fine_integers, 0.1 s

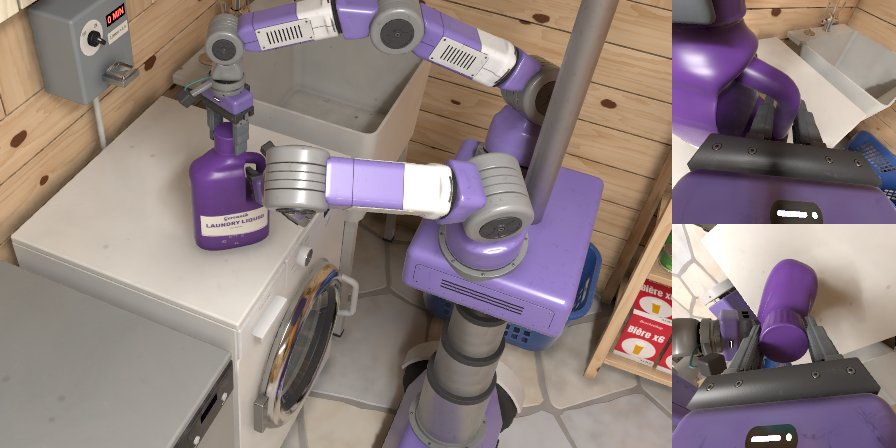R 558 84 264, 1 0 -100, 95 -31 1, 57. L 519 30 155, 70 -60 -39, -65 -76 0, 28. Camera -48 1140 1206, 24 -68 -69, -92 -39 7
55840,8380,26364,25403,18394,54,5734,51852,2961,15544,21913,-8117,14545,2839

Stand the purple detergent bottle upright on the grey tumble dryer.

55737,8792,26264,25798,17835,52,7434,52233,2757,15492,21989,-8000,14571,0
